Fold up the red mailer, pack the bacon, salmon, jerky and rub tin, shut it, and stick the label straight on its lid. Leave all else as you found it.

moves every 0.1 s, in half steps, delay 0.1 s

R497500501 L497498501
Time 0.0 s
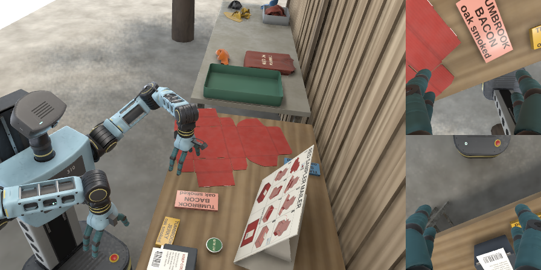C538 R438712392500600500554500584112t519434631i519566631m481566631r481434631e367654365 L495708474500600500446500416112t519566631i519434631m481434631r481566631e458675537

R497498501 L497496501
R498492499e503494499 L498492499e501492498
R498484499e501484498 L498484499e501484498
R498474499e501474498 L497474498e501474498
R496466499e500466500 L496464499e501464498
R496456499e500458500 L497456501e501456498
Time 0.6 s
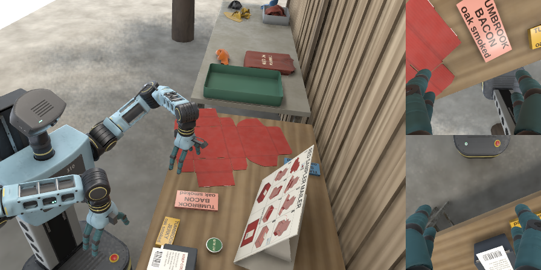C538 R439710392500600500555500584112t519434631i519566631m481566631r481434631e367652365 L495706474500600500446500416112t519566631i519434631m481434631r481566631e458673537

R496448499e500452500 L497448501e499450497
R497440501e502448501 L497440501e501446496
R498436499e502448501 L497434501e501442496
R498440499e502448501 L497438498e501444496
R498446499e502448501 L497444498e501446498
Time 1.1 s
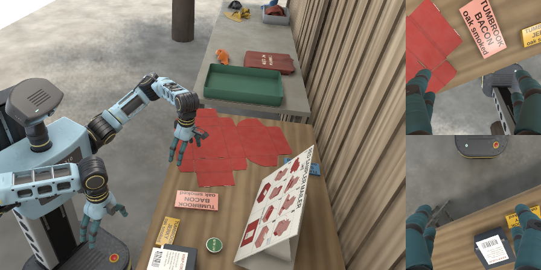C538 R438699392500600500555500584112t519434631i519566631m481566631r481434631e366642365 L495695474500600500446500416112t519566631i519434631m481434631r481566631e458663537

R497446501e502448501 L497446498e501446498
R497446501e502448501 L497446501e501446498
R497448501e501450498 L497448501e501448498
R497448501e501450498 L497446501e501448498
R496450499e501450498 L497448501e501448498
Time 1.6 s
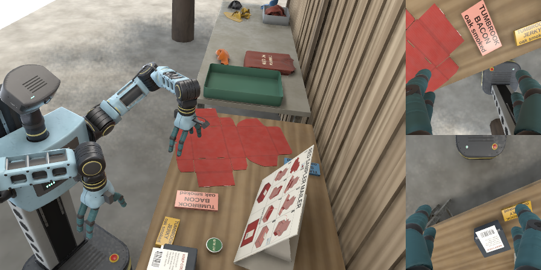C538 R438687392500600500555500584112t519434631i519566631m481566631r481434631e366631365 L495683474500600500446500416112t519566631i519434631m481434631r481566631e458651536

R497446498e500448500 L497446501e501448498
R497448498e502448501 L496448499e501448498
R498448499e503448499 L496448499e501448498
R497446501e503448499 L497446498e501446498
R497448501e503448499 L498446499e501446498
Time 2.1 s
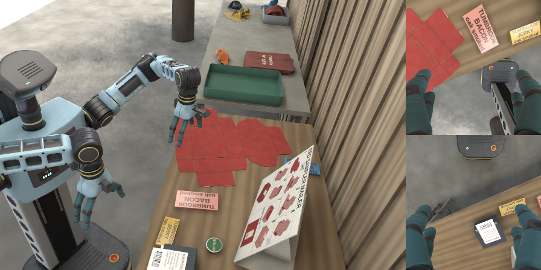C538 R438676392500600500555500584112t519434631i519566631m481566631r481434631e366619365 L495672474500600500446500416112t519566631i519434631m481434631r481566631e458640536

R497444501e502448501 L498442499e499444497
R497446501e502448501 L497444501e501446498
R496446499e501448498 L496446499e501446498
R496446499e501448498 L496446499e501446498
R497448498e501448498 L496448499e501446498
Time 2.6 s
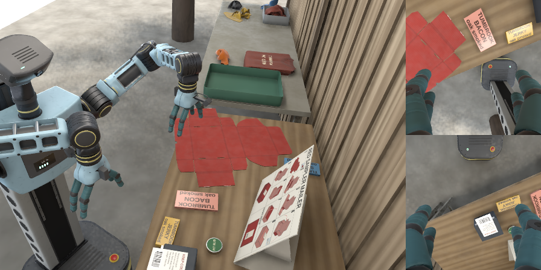C538 R439666392500600500555500584112t519434631i519566631m481566631r481434631e366608365 L495661474500600500446500416112t519566631i519434631m481434631r481566631e458629536

R498446499e502448501 L497444501e501446498
R498448499e503448499 L497446501e501448498
R497446501e503448499 L497446501e501446498
R496448499e501448498 L497446498e501446498
R496446499e500448500 L497446498e501446498
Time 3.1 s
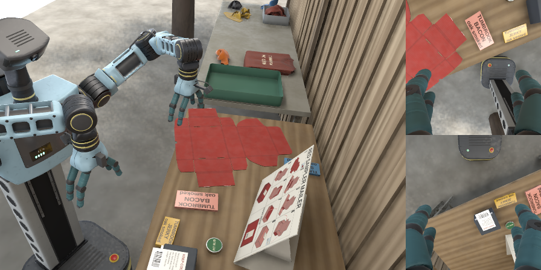C538 R439653392500600500555500584112t519434631i519566631m481566631r481434631e366597365 L495649474500600500446500416112t519566631i519434631m481434631r481566631e458617536

R496448499e502448501 L497446498e501448498
R497446501e502448501 L497446501e501448498
R497446501e503448499 L497446501e501446498
R497444501e503448499 L497444501e501444498
R497446498e503448499 L496444499e501444498
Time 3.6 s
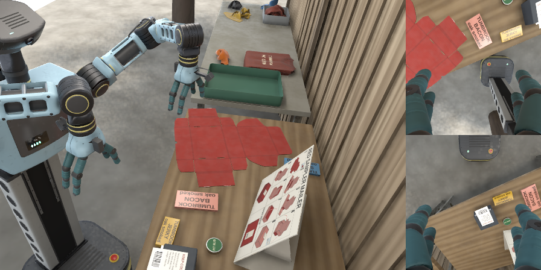C538 R438643392500600500555500584112t519434631i519566631m481566631r481434631e366585365 L495639474500600500446500416112t519566631i519434631m481434631r481566631e458606536

R497446498e502448501 L496444499e501446498
R497450498e503448499 L496448499e501448498
R496452499e503448499 L496452499e501448498
R497458501e502450497 L496458499e502450501
R497466501e504458498 L497466501e502458501
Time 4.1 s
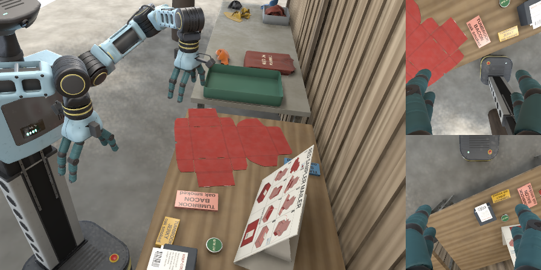C538 R439631392500600500555500584112t519434631i519566631m481566631r481434631e366574365 L495627474500600500446500416112t519566631i519434631m481434631r481566631e458595536

R496474499e503470499 L497474501e501470498
R496484499e501484498 L498484499
hold
hold
hold
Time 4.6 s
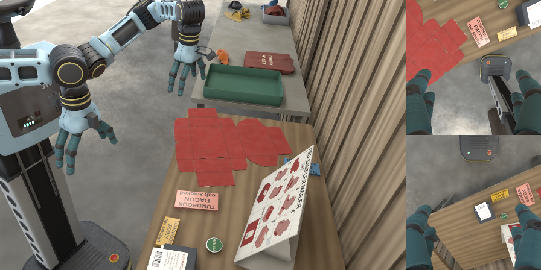C538 R438626392500600500555500584112t519434631i519566631m481566631r481434631e367568365 L495622474500600500446500416112t519566631i519434631m481434631r481566631e458589537

hold
B500504505
B500512513
B500520522
B500528531
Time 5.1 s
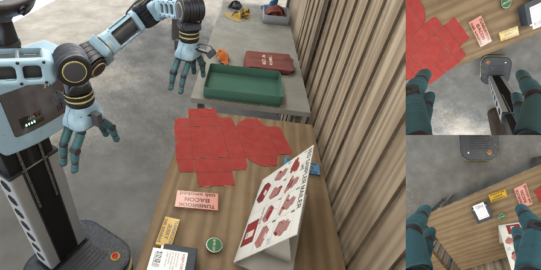C538 R441626395500600501552499585112t519434631i519566631m481566631r481434631e369568367 L496621478500600500448500415112t519566631i519434631m481434631r481566631e458588540

B500536539
B499543546
B499548553
L495498504 B498553558
B498557562
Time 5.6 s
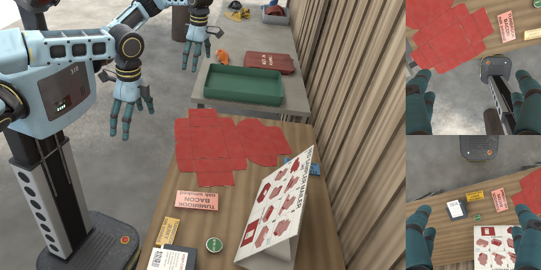C538 R460626424500600500540500592112t519434631i519566631m481566631r481434631e393568386 L503622515500600500460500408112t519566631i519434631m481434631r481566631e455589571

B498559565
B498560567
B498561567
B498560565
B498557563
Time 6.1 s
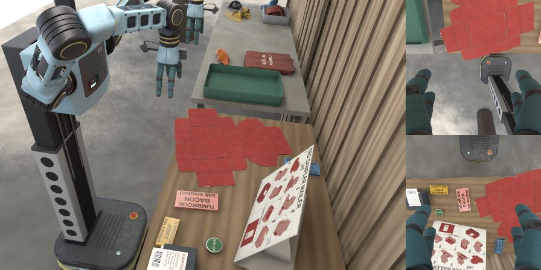C538 R482626483500600500514500599112t519434631i519566631m481566631r481434631e425568424 L499622581500600500486500401112t519566631i519434631m481434631r481566631e440589618

B498554560
B498550555
B499544548
B499537541
B500531534
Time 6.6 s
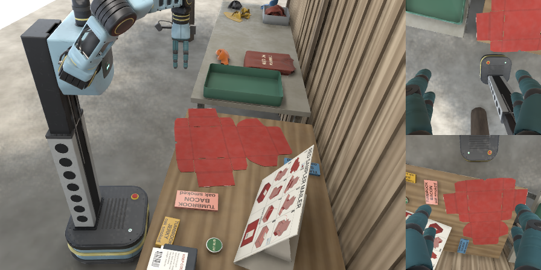C538 R487626531500600499493501600112t519434631i519566631m481566631r481434631e445568462 L484622631500600499507499400112t519566631i519434631m481434631r481566631e418588656

B500523525
B500515516
B500506507
hold
hold
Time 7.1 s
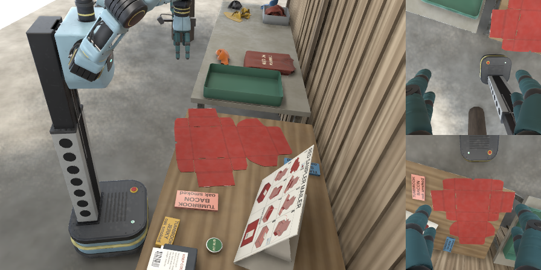C538 R487626547500600499487500599112t519434631i519566631m481566631r481434631e450568478 L477622646500600499513499401112t519566631i519434631m481434631r481566631e407588669

hold
hold
hold
hold
hold
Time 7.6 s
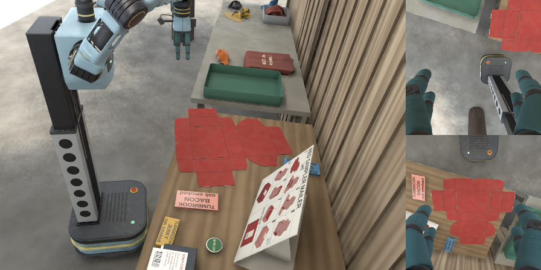C538 R487626546500600500487500599112t519434631i519566631m481566631r481434631e450568479 L477622645500600500513500401112t519566631i519434631m481434631r481566631e407589669

hold
hold
L499500497
L503506499504504501500
L509514497509510501500
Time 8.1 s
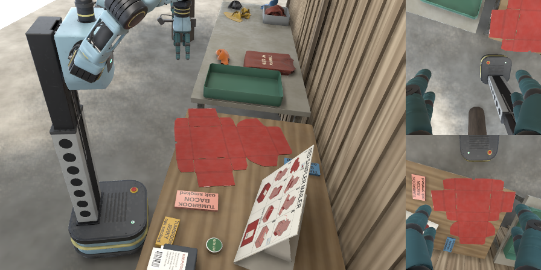C538 R487626546500600500487500599112t519434631i519566631m481566631r481434631e450568479 L477622645500600500513500401112t519566631i519434631m481434631r481566631e407589669

L519524494513516502500e528504495
L527534489519524501500e538508494
L536544486522530500500e546514493
L541554482525538503500e553516490
L549564475528546502500e562522487
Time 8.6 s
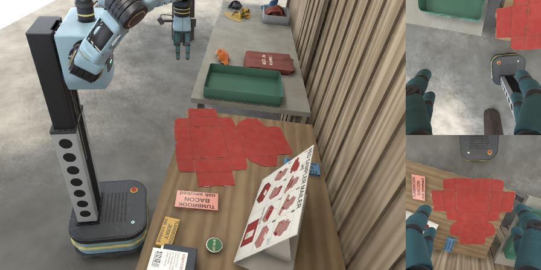C538 R487626546500600500487500599112t519434631i519566631m481566631r481434631e450568479 L483629644499599512498512401112t519566631i519434631m481434631r481566631e413589668

L554576467528554502500e568532486
L559586456528562502500e575542483
L561596443527570504500e580556479
L560604427523576501500e581570478
L557612410519580501500e576586477
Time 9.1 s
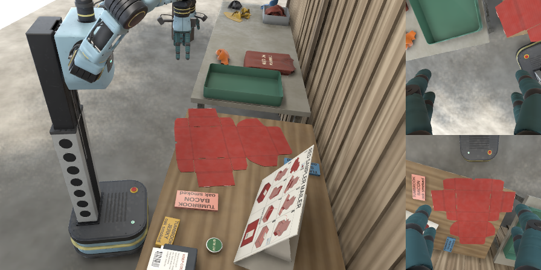C538 R487626546500600500487500599112t519434631i519566631m481566631r481434631e450568479 L495646637506595531456531415112t519566631i519434631m481434631r481566631e428596664

L551618394514584497500e571600474
L542622379508586496500e565618469
Re503502502 L533620367502584494500e553632466
L520614361497582491500e538644463
L508606358492576487500e520650460
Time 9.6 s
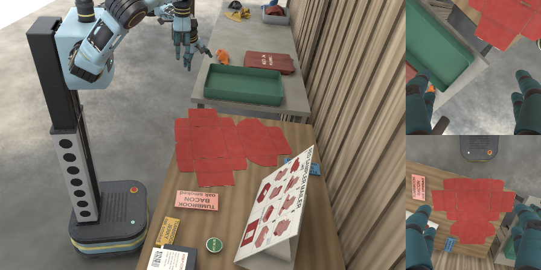C538 R487626546500600500487500599112t519434631i519566631m481566631r481434631e450568479 L506672613526592529417537458112t519566631i519434631m481434631r481566631e443618658

L499594361487568484500e501654457
L490582369484560481500e481656453
L485570388482550480500e462652452
L481558407483538479500e446644451
L482550432485528480500e430634450
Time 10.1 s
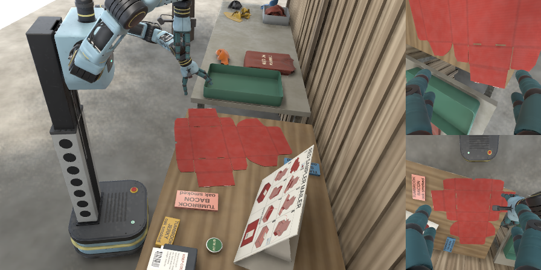C538 R487626546500600500487500599112t519434631i519566631m481566631r481434631e450568479 L506690585544589504411545495112t519566631i519434631m481434631r481566631e443650648

L481544453489518480500e419622449
L481544478492510483500e410608450
L480542498496502485500e406592453
L477544516501498488500e407578455
L475542529504494491500e409562457
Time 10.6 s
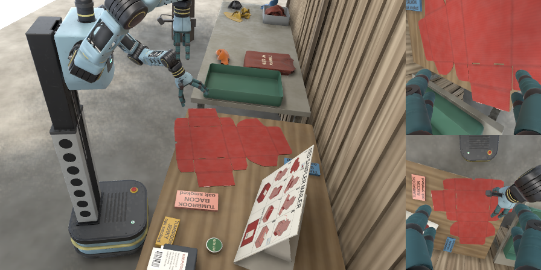C538 R487626546500600500487500599112t519434631i519566631m481566631r481434631e450568479 L503699577554584493416554501112t519566631i519434631m481434631r481566631e427675638

L475542536507492493500e415550461
L474540541509490497500e424536465
L476534539510490500500e436528470
L476528535510492500500e448520477
L481522528507494500500e461514483
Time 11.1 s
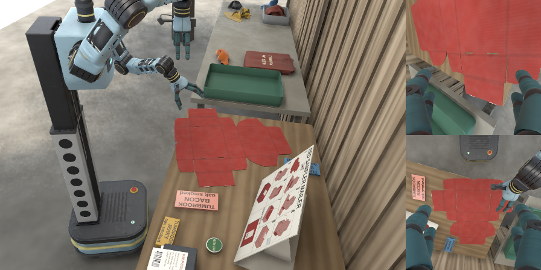C538 R487626546500600500487500599112t519434631i519566631m481566631r481434631e450568479 L498708585557582500418557499112t519566631i519434631m481434631r481566631e409685630

L486514517e475508487
L492506509
hold
hold
hold
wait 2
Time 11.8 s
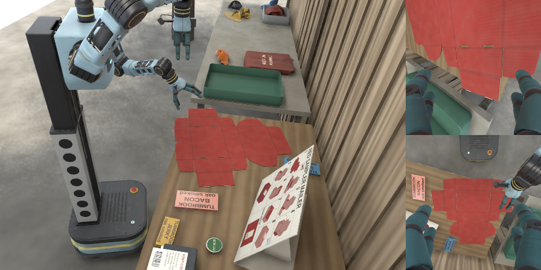C538 R487626546500600500487500599112t519434631i519566631m481566631r481434631e450568479 L496711588557582503418557499112t519566631i519434631m481434631r481566631e403687628

hold
L497498498
hold
hold
L497498501
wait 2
R496500502
R493502507505498503500
R485508521513494509500
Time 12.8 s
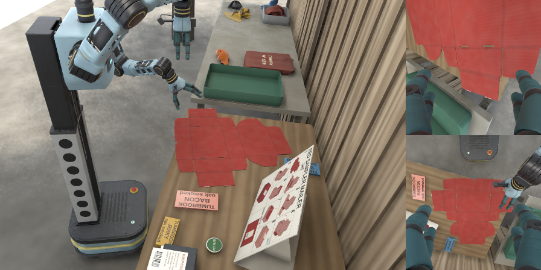C538 R487626546500600500487500599112t519434631i519566631m481566631r481434631e450568479 L496710588557582503418557499112t519566631i519434631m481434631r481566631e403687628

R474514541522490518500
R461516560535486527500
R448514579547482534500
R439502592560482544500
R434486600573484550500e561578474
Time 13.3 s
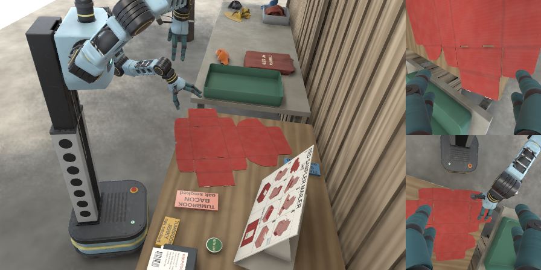C538 R480629558482596521480476595112t519434631i519566631m481566631r481434631e455572477 L496710588557582503418557499112t519566631i519434631m481434631r481566631e403687628

R437462602584490555500e563594468
R450434597592500561500e561608464
R475406582600510566500e553620459
R511384561604524571500e545632456
R556372531603538576500e533642452
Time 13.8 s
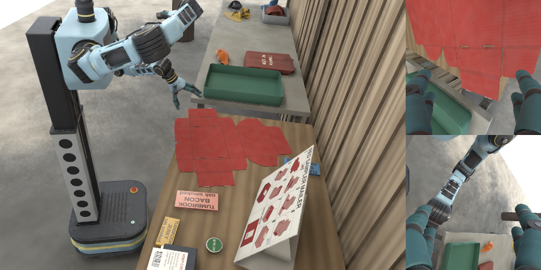C538 R469616580449552569500420560112t519434631i519566631m481566631r481434631e467591472 L496710588557582503418557499112t519566631i519434631m481434631r481566631e403687628

R606374498596552586500
R652390466586566605500
R681426442569568632500
R684478437549558655500e478622458
R666532442533540668500e474602467
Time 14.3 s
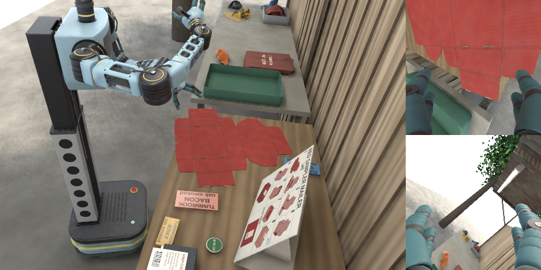C538 R496591577481468593572431491112t519434631i519566631m481566631r481434631e471620461 L496710588557582503418557499112t519566631i519434631m481434631r481566631e403687628

R643578448520526669500e470582470
R621618445510518665500e463574465
R600652425502516656500e451564454
R574676400491518644500e436558441
R540684375479514626500e421544428
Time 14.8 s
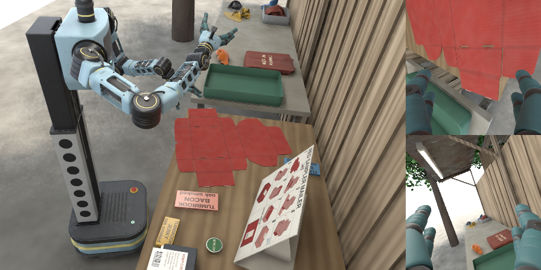C538 R526612564541474587586541471112t519434631i519566631m481566631r481434631e464637453 L496710588557582503418557499112t519566631i519434631m481434631r481566631e403687628

R497676362470506608500e410526423
R455654365468494589500e407504424
R421624378468484575500e409488431
R402592399473476564500e420476443
R395560420478470553500e434470455
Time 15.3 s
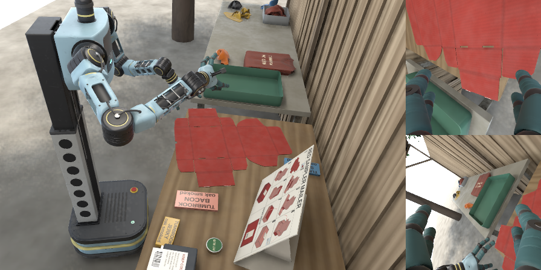C538 R522647536543526587539581457112t519434631i519566631m481566631r481434631e445641437 L496710588557582503418557499112t519566631i519434631m481434631r481566631e403687628

R398536440483470542500e448466467
R409520457487470533500e461470476 L499500502
R427508469491476523500e472474484
R448502481496482517500
R470500491497488508500
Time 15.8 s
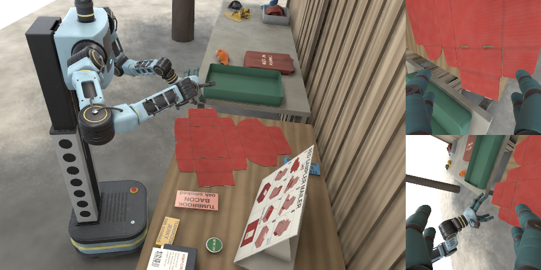C538 R502654524516543589525586454112t519434631i519566631m481566631r481434631e433634429 L496711588557582503418557499112t519566631i519434631m481434631r481566631e403687628

hold
hold
R497498501
R497498501500500500500
hold
R499506497t500506500i500494500m500494500r500506500 L492504502501498498500t500494500i500506500m500506500r500494500
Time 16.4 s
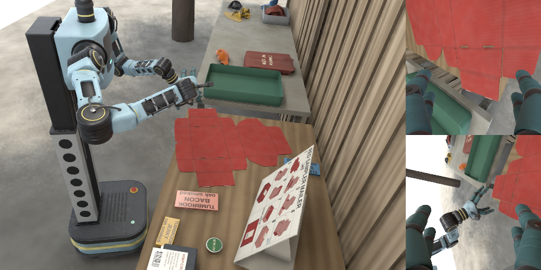C538 R500654524512544589525586455112t519434631i519566631m481566631r481434631e432633429 L496711588557582503418557499112t519566631i519434631m481434631r481566631e403687628

R507542476t500512500i500488500m500488500r500512500 L463530497502498487500t500488500i500512500m500512500r500488500
R518582449t500512500i500488500m500488500r500512500 L432560492502496472500t500488500i500512500m500512500r500488500
R523612428t500511500i500489500m500489500r500511500 L407584487503494461500t500489500i500511500m500511500r500489500
R526624420t500511500i500489500m500489500r500511500 L398592486502494455500t500489500i500511500m500511500r500489500
R528626417t500511500i500489500m500489500r500511500 L397596487502496451500t500489500i500511500m500511500r500489500
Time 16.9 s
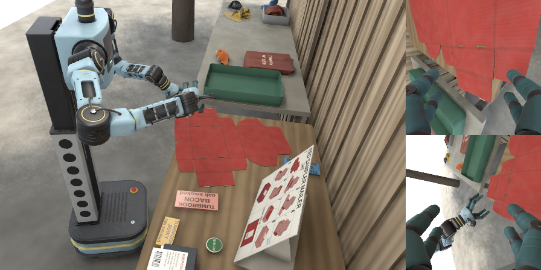C538 R502663518512543589524586455093t519446631i519555631m481555631r481445631e430634428 L490717588565576505424565498093t519554631i519445631m481445631r481555631e390687631

R531628417t500511500i500489500m500489500r500511500 L405602493503496446500t500489500i500511500m500511500r500489500e395476491
R532628418t500511500i500489500m500489500r500511500 L431612494502496443500t500489500i500511500m500511500r500489500e442490472
R534628419t500511500i500489500m500489500r500511500 L460614492502498443500t500489500i500511500m500511500r500489500e497510462
R536628423t500512500i500489500m500489500r500511500 L481582489501500460500t500488500i500511500m500511500r500489500e520516468
R538632431t500511500i500489500m500489500r500511500 Lt500488500i500512500m500512500r500488500e520512482
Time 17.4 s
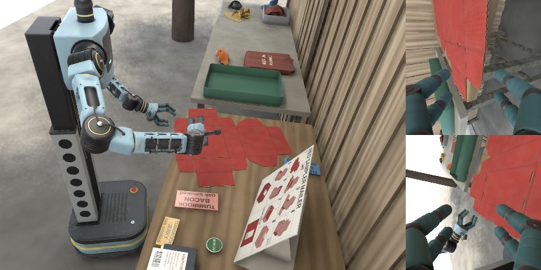C538 R508690500512543590525586456060t519463631i519539632m481539632r481461632e432647433 L472738586588547511453588496060t519537631i519460631m481460631r481540631e372684627

R538634458t500506500i500489500m500489500r500511500 L498510499t500487500i500512500m500512500r500488500
R534630489t500504499i500494499m500494499r500506499 Lt500494500i500513500m500513500r500487500
R522592508t500504499i500496499m500496499r500504499 Lt500495499i500506499m500506499r500494499
R510548510t500508498i500490497m500490497r500510497 Lt500498499
R504514505t500502500i500495499m500495499r500505499 Lt500494499i500506498m500506498r500493498
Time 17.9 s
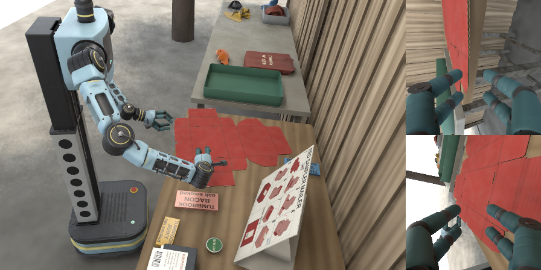C538 R517719490511542590525586456034t519476631i519526631m481525631r481475631e442662448 L471746585593535511466594497027t519521631i519478631m481478631r481522631e374685625

Rt500498501i500500501m500500501r500500501 Lt500501500i500501500m500501500r500499500
R499498502499500502500t500496501r500496501 Lt500495499i500509498m500509498r500491498
Ri500503501m500503501 Lt500502501i500500501m500500501r500500501
Lr500501501
hold
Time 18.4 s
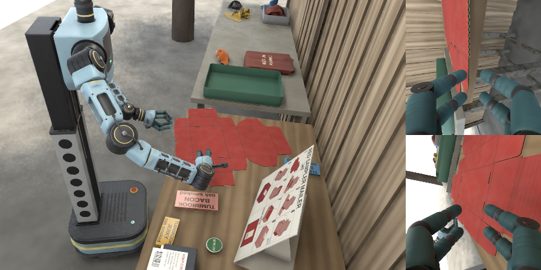C538 R517721490511543589524586455030t519477631i519523631m481523631r481477631e443663449 L471746585593535511466594497017t519517630i519483630m481483630r481517630e374685625

L499500502t500501500
hold
R496496502
hold
hold
hold
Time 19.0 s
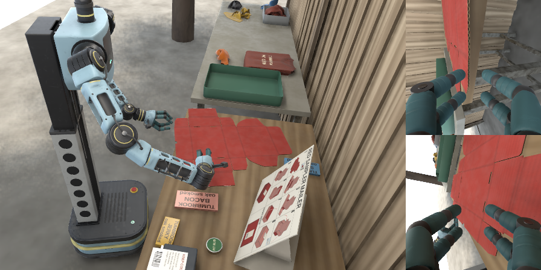C538 R517721490511543589524586455032t519476631i519524631m481524631r481476631e443662449 L471746585593535511466594497022t519519631i519481631m481481631r481519631e374685625

R496528502 L515500503
R496554502 L532500507
R497552505 L539500507
L537498506
L530498506
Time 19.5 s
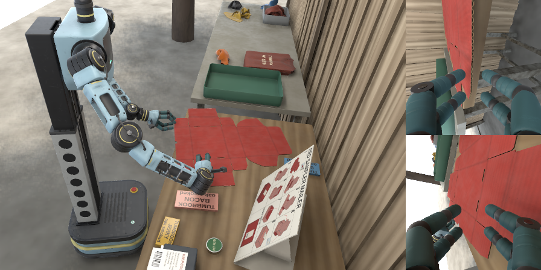C538 R517728491511543590524586456032t519476631i519524631m481524631r481476631e446665454 L476746586593535511466594497022t519519631i519481631m481481631r481519631e377686625

L525498505
hold
hold
L502500501
hold
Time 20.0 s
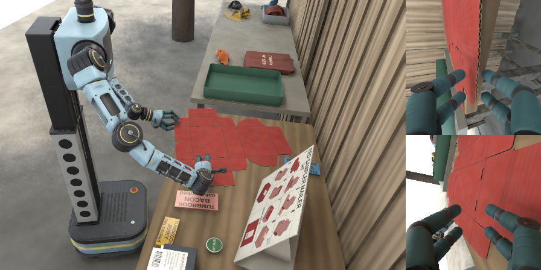C538 R517729491511543589524586455032t519476631i519524631m481524631r481476631e446665455 L480746586593535511466594497022t519519631i519481631m481481631r481519631e380687624

Lt500495500i500505500m500505500r500495500
R497498501
Lt500495500i500505500m500505500r500494500
L499498502t500495500i500505500m500505500r500494500
Lt500495500i500505500m500505500r500494500
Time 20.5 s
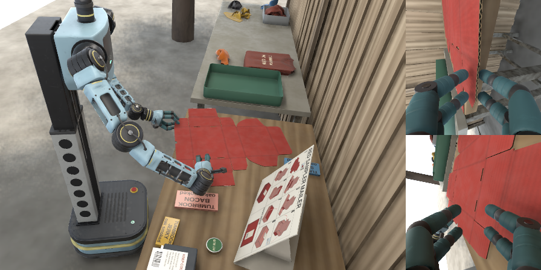C538 R517729491511543589524586455032t519476631i519524631m481524631r481476631e446665455 L480746586593535511466594497012t519514631i519486631m481486631r481514631e380687624

Lt500495500i500505500m500505500r500494500
Lt500495500i500505500m500505500r500494500
Lt500495500i500505500m500505500r500495500
Lt500499499i500502499m500502499r500497499
Lt500490494i500516491m500517491r500483491
Lt500480488i500530481m500530480r500470480
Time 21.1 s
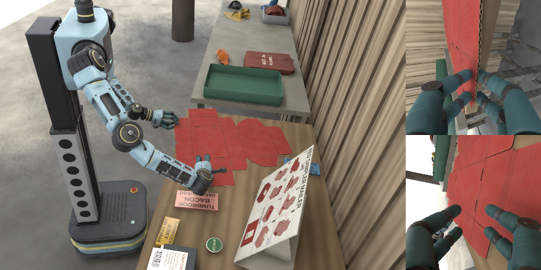C538 R517729491511543589524586455032t519476631i519524631m481524631r481476631e446665455 L480746586593535511466594497001t519508632i519491632m481491632r481508632e380687624

Lt500475484i500536472m500537472r500463471
L490500508500504500500i500535474
L476500517500508500500m500534474
L465500527500514500500
L457500534500516500500
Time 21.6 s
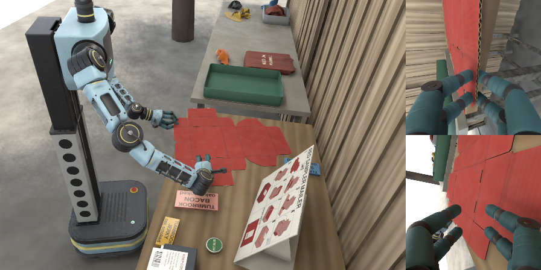C538 R517729490511543589524586455032t519476631i519524631m481524631r481476631e446665455 L479746587594534509466594497000t519507630i519493630m481494630r481506631e379687626

L456500535500518500500
L457500534500516500500
L459502532500516500500
L459502532500518500500
L459500532500518500500
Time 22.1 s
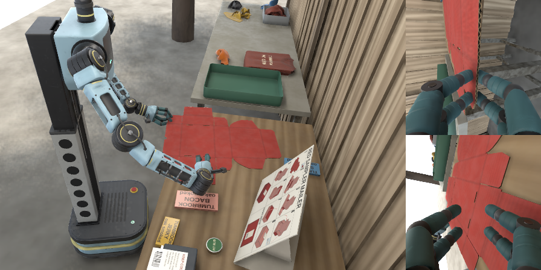C538 R517729491511543589524586455032t519476631i519524631m481524631r481476631e446665455 L471746594594534498466594501000t519507630i519493630m481494630r481506631e375681637

L459500532500518500500
L466500525500514500500
L479500517
hold
L496500502
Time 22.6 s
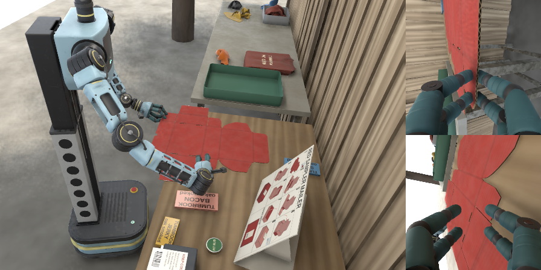C538 R517729491511544589524586455032t519476631i519524631m481524631r481476631e446665455 L463746599593534488466594504000t519507630i519493630m481494630r481506631e374675647

hold
hold
hold
R502498504 L496516502498500492500m500533475r500463470
R504498508500498500500 L494530501498498482500
R504498508 L497540501498498472500
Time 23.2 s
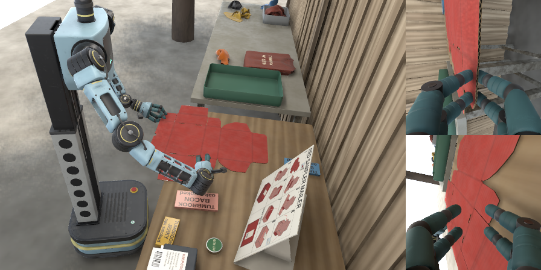C538 R517729491511544589524586455032t519476631i519524631m481524631r481476631e447665455 L463747600594531488469595504000t519506630i519493630m481494630r481506631e374676647

L500544500496500471500
L506544499496500471500
L507542497498500472500
L507528497499500480500
hold
